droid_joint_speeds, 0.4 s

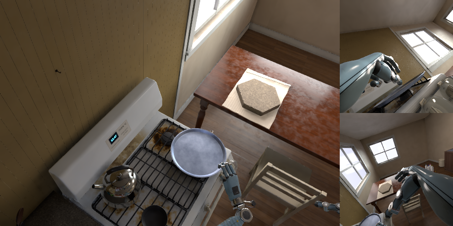R joints 109 52 -22 100 63 -108 109, 483 -48 639, 32 77 -55, 92 -38 -1, 108, tips 16 23 126, 25 155 127, 7 155 127, -11 156 122, -28 156 103. L joints 41 8 -23 60 -78 -79 92, 684 255 92, 49 62 -61, -37 -48 -79, 27, tips 17 -73 128, 25 -116 127, 6 -116 127, -11 -117 122, -18 -56 60. Torso joints 440. Camera -59 264 1351, 56 28 -78, 53 -85 8

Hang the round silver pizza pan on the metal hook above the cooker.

[-0.01, 0.00, 0.00, 0.01, 0.00, 0.00, 0.01, 0.00, 0.000, 0.000, 0.000, 0.000, 0.000, 0.000, 0.000, 0.000, 0.000, 0.000, 0.000, 0.000, 0.000, 0.000, 0.000, 0.14, -0.03, -0.15, -0.87, -0.28, -0.05, 0.79, 0.75, 0.000, -0.004, 0.000, 0.000, 0.000, 0.000, 0.000, 0.000, 0.000, 0.000, 0.000, 0.000, -0.002, -0.003, -0.006, 0.004]
